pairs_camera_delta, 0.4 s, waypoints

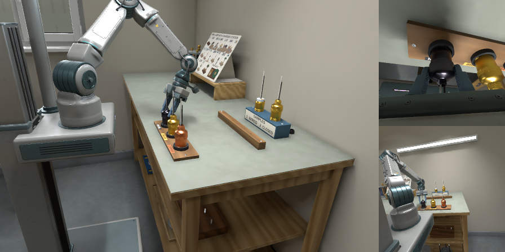R -95 -56 1055, -42 91 6, 61 33 -72, 46. Base. Camera 432, 2 -92 -39

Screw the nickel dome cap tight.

position x=+1 y=+5 z=+0 rotation rx=-1.7 ry=+49.3 rz=+21.2 grip=-10 | base forward=+0 left=+0 turn_left=+0.0
